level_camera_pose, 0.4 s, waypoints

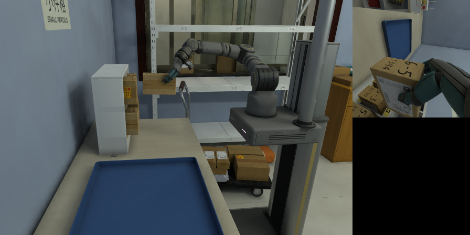R -48 241 1157, -72 69 -6, 10 1 -100, 39, tips 13 14 104, 18 66 105, 3 66 105. Base. Camera 527, 0 34 94, 100 -1 0
R488560539428569494510501400039t500500500i500500500m500500500 B500500500

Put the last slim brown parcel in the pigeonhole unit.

R488560539428569494510501400025t501525493i499484497m501492498 B500405499
